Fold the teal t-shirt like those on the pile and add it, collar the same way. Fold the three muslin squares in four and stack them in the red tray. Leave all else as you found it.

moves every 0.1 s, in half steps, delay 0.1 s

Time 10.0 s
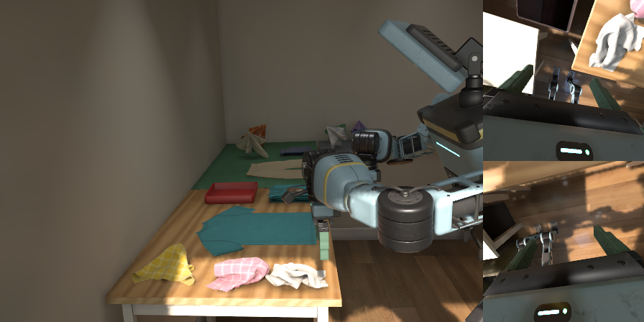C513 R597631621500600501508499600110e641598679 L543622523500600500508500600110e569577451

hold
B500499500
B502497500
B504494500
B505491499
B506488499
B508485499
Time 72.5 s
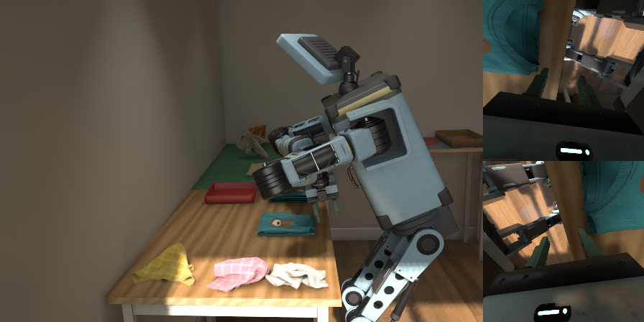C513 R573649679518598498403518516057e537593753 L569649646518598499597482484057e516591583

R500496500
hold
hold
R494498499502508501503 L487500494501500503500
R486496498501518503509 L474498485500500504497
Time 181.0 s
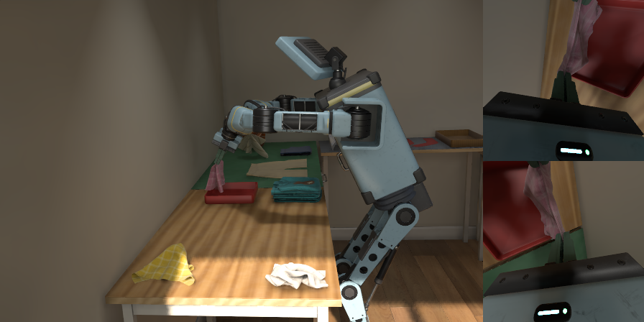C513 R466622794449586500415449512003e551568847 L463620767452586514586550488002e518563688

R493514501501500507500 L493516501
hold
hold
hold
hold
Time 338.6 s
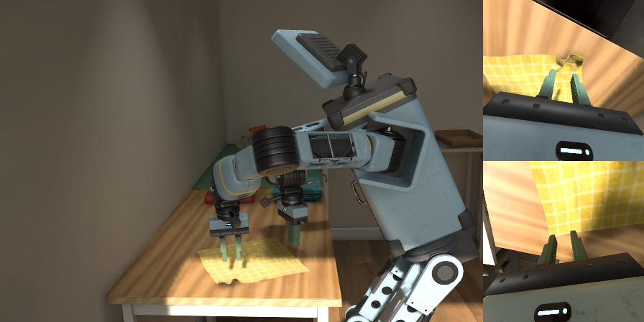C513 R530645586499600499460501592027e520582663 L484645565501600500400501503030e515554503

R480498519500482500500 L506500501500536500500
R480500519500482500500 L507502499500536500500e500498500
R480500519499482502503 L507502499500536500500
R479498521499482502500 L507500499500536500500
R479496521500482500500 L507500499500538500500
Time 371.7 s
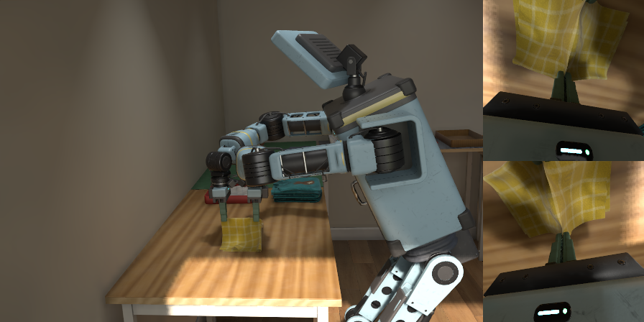C513 R476647650503600498488499401002e526570704 L504646646498600500512500599002e508579570

R500516500 L500514500
R500524500 L500524500
R498528499501500503500 L500528500
R500528500 L502530501
R500526500 L500528500
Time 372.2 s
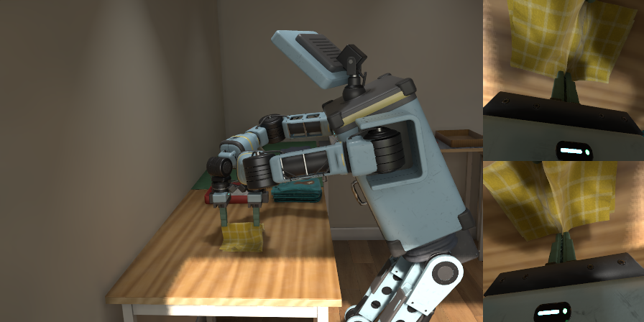C513 R476653650502600499488499401002e526574703 L504652647498600500512500599002e509582570

R500526500 L500526500501500498500e503508504
R500524500 L500522500
R498522499 L500520500
R500520500499500502500 L501522498
R500516500e497502496 L500518500
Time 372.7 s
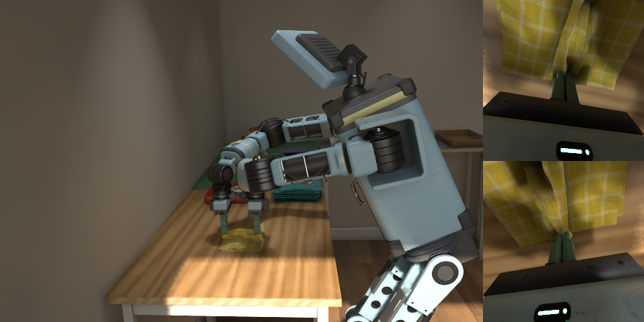C513 R476660649502600499488499401002e526577702 L505658646498600501512499599002e510585571

R500514500 L500514500498500499500
R498510499 L500508500
R500506500 L500504500
hold
L500502500
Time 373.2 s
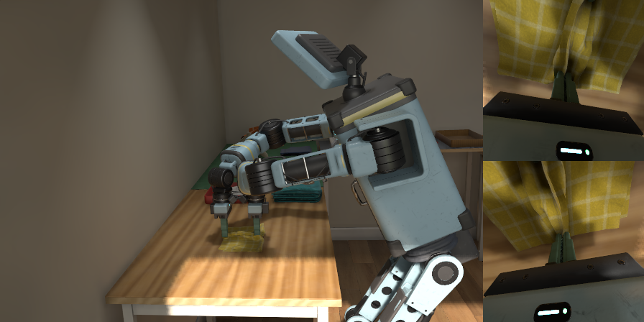C513 R476662649501600498488499401002e526578702 L504660646499600500512500599002e510587571

L500502500501500498500
hold
hold
R500500500500500500510 L500500500499500502500
R500500500501500503517 L500498500
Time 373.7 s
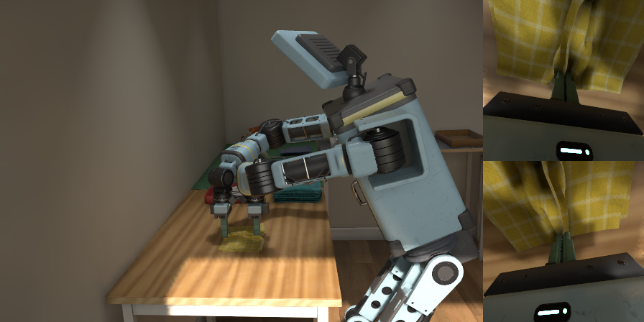C513 R476662649501600498488499401006e526578702 L504661646499600500512500599002e510587571

L500498500500500504500
R499498502501500503513 L500498500502500505500
R499496502 L500500500502500505500
R500494500500500500513 L500500500501500507500
R500490500 L500500500501500507500
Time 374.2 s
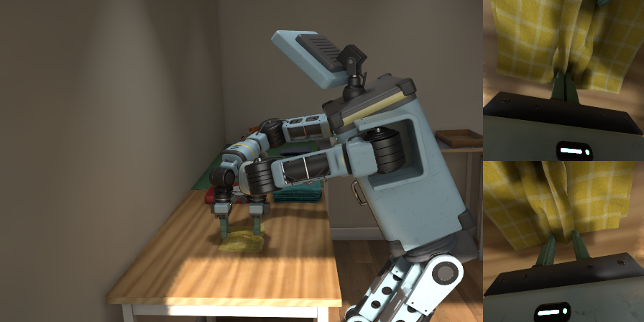C513 R476661650499600499488499401045e526577702 L505660647494600501512500599002e510586571

R502488501500500500504 L500500500501500507500
R513490500 L500500500501500507500
R523494498 L500500500501500507500
R522500500 L500500500500500504500
R515506501 L500502500498500504500
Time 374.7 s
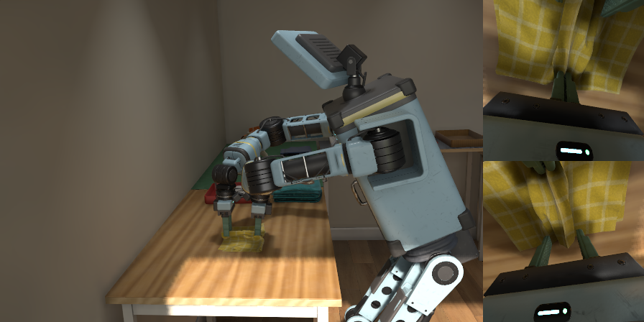C513 R480659650499600499488499401049e527576705 L505660647488599502512499599002e510585570

R507510499 L500502500499500502500
R503512499 L500500500
R501510498
R500504500
hold
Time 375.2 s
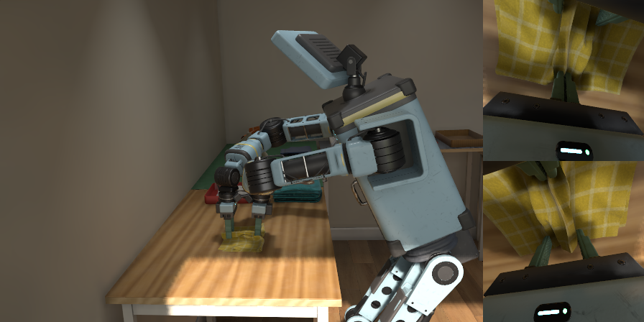C513 R481661649499600499488499401049e527577705 L505660647487599502512500599002e510585571

hold
R500502500
R501506498500500500503
R501510498
R498512499500500500508
R498510499
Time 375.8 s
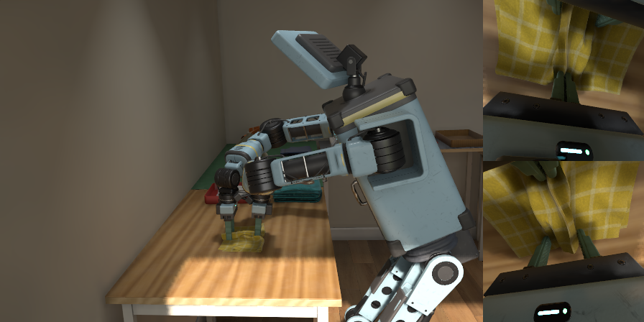C513 R481663649500600499488499401058e527578705 L504660647487599502512500599002e510585571

R500506500500500500509
hold
R500504500500500500509
hold
R501504503500502500509
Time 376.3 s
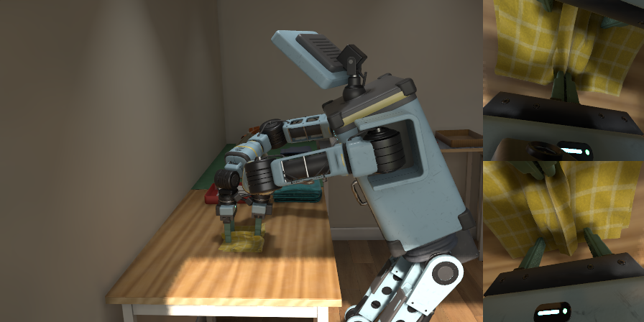C513 R481663649499600499488499401075e527578704 L505660646487599502512500599002e510585571

hold
R501502503498500499509
hold
R500504500499500502509
hold
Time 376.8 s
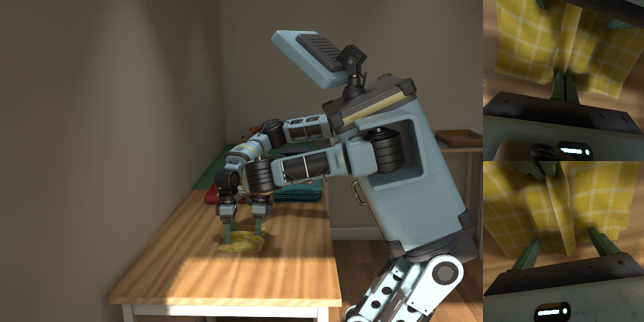C513 R481663649499600499488499401102e527578704 L505660647487599502512500599002e510585571

R502504501500500500508
hold
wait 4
R499498502
R499492502500500500497
R500488500
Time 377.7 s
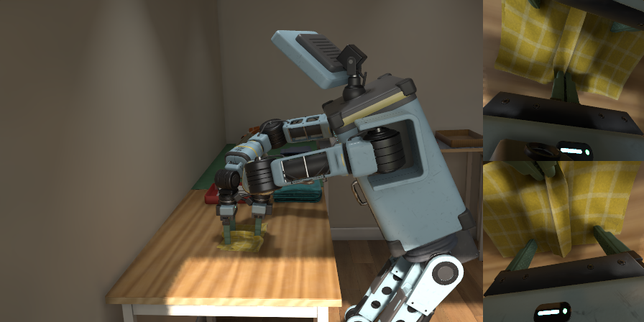C513 R481663649499600500488500401110e527578704 L505660647487599502512500599002e510585571

R500488500500500500483
R501492503
R500496504500500500479
R500498504
R500500504500500500487
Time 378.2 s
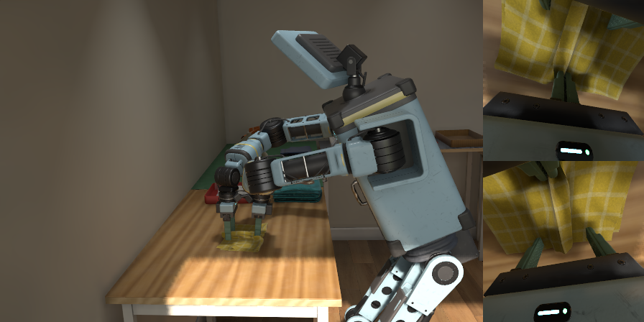C513 R481661650499600500487500401072e527577705 L505660647487599502512500599002e510585571

R501506503
R500510500e497498496
R500514500
R500514500
R500510500
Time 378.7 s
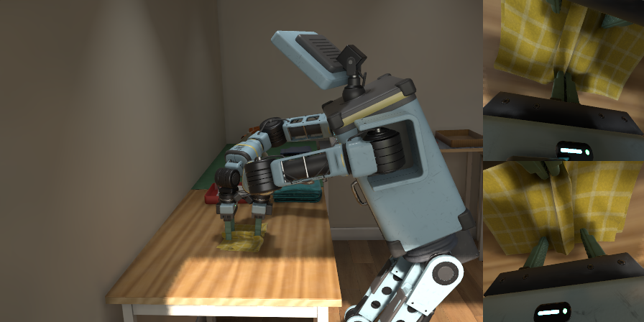C513 R481663650499600500487500401063e527577705 L505660647487599502512500599002e510586571

hold
hold
R499506497500500500503
R499506493500500500511
R499504488
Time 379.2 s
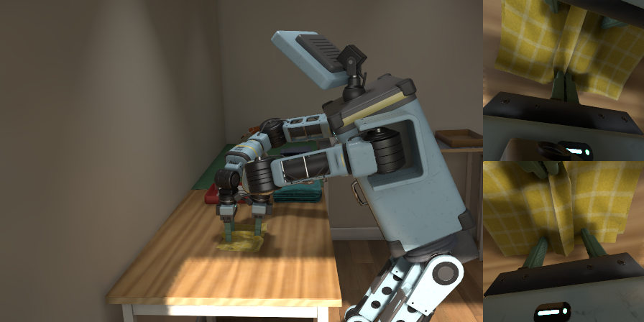C513 R481663650499600501487501401074e526578704 L505660646487599502512500599002e510586571

R499504488498500499507
R500504487
R500504487499500502508
R500504487
R501504489498500499507
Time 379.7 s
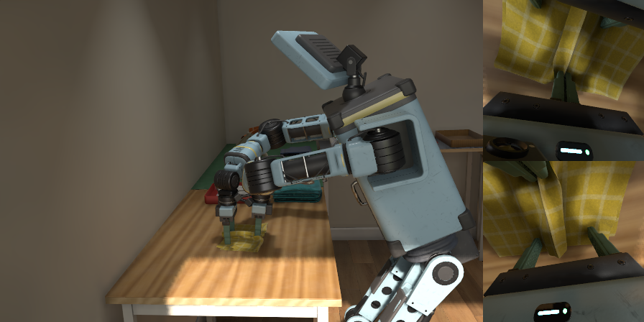C513 R480663646499600501488501401089e525578702 L505660647487599502512500599002e510586571

R500504491
R499504493498500499507
R499504493
R500504496497500501506
hold
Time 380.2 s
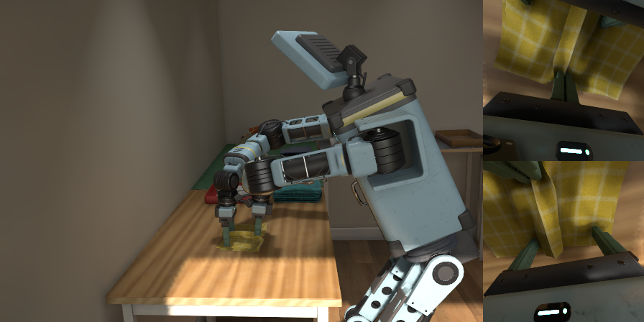C513 R480663645499600501488500401110e525578700 L505660646487599502512500599002e510586571

hold
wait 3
R501504498500500500500
hold
R501504498500500500500
R500504500500500500500
